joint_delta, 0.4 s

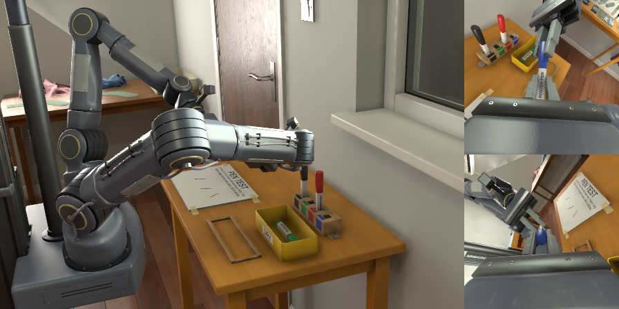R joints 40 43 49 87 21 86 -52, 426 -113 207, -39 89 -26, 60 3 -80, 20. L joints -38 15 -12 120 55 27 -76, 391 -61 191, 26 -74 -62, -84 -48 23, 16. Torso joints 411. Base. Camera 86 -1306 645, 25 91 -34, 96 -29 -6

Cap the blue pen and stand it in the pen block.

R496501500493498512504480 L515493513515535487463484
